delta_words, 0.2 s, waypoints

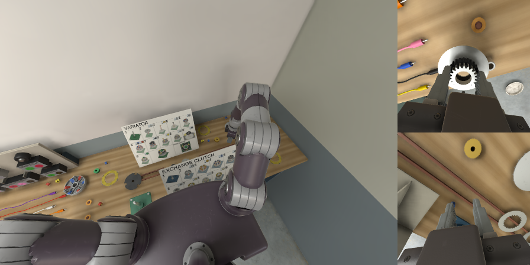R 205 777 492, 0 100 0, 35 0 94, 33. L -633 811 -19, 0 100 0, 98 0 -17, 45. Base. Camera 1755, 0 82 57, 100 0 0

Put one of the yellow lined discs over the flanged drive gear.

R left 40 away 30 ccw 6 L up 1 tipaway 0 close 12 B500500500
